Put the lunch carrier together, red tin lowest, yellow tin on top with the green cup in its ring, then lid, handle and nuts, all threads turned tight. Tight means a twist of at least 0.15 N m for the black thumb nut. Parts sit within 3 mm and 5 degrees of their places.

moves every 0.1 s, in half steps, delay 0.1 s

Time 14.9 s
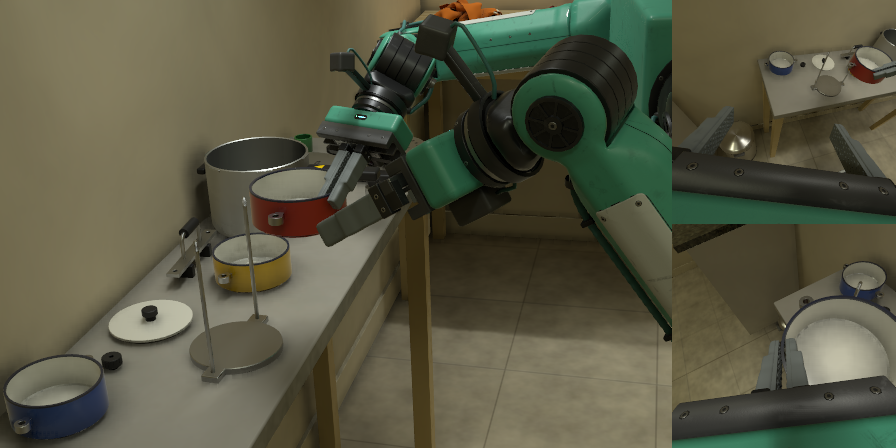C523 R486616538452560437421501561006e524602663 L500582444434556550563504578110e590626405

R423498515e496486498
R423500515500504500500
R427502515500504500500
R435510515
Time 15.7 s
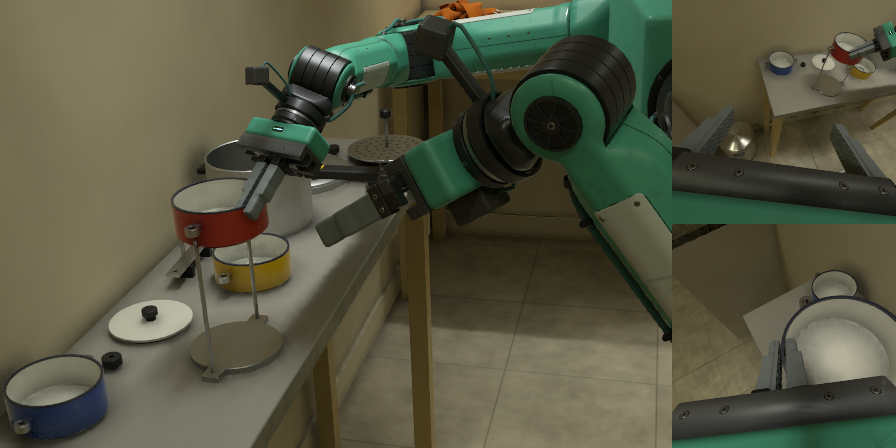C523 R462621542451562439422501563006e523603662 L500582444434556550563504578110e590626405

R502512502
R502506502
hold
hold
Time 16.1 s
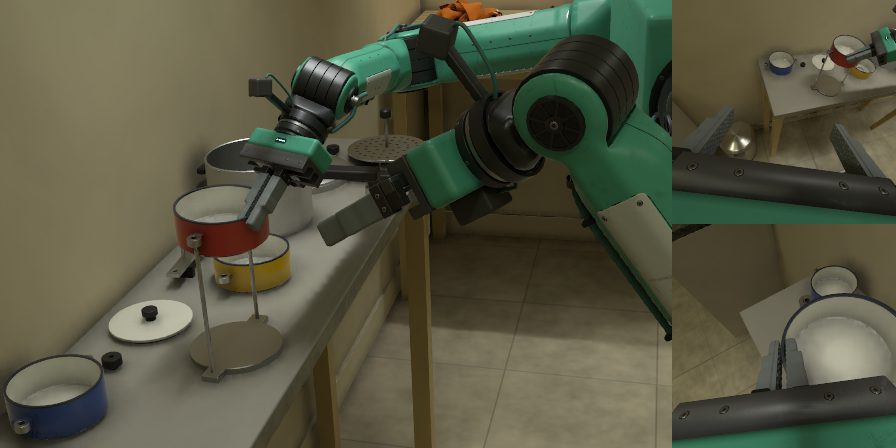C523 R462624542450562440423500563006e523604661 L500582444434556550563504578110e590626405

R502486502
R500470502496498500500
R502462502
R504464502498500500500
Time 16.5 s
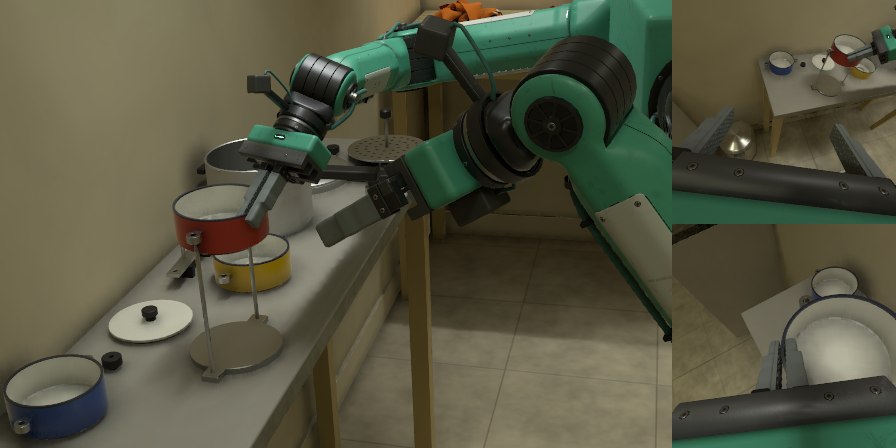C523 R462622542451562438422501563006e523603662 L500582444434556550563504578110e590626405

R504478500
R502488500
R502496502
hold
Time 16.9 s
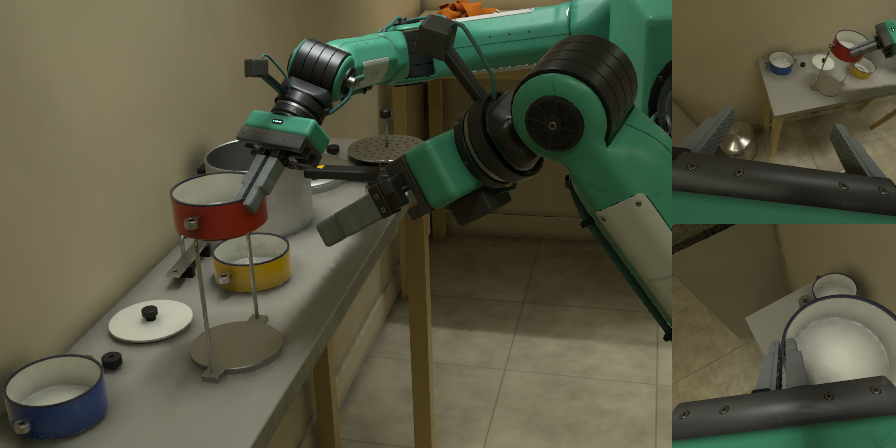C523 R462617542451562438422502563006e523601661 L500582444434556550563504578110e590626405

hold
hold
R516480501
R530466499
R556458496502500500500e498472504
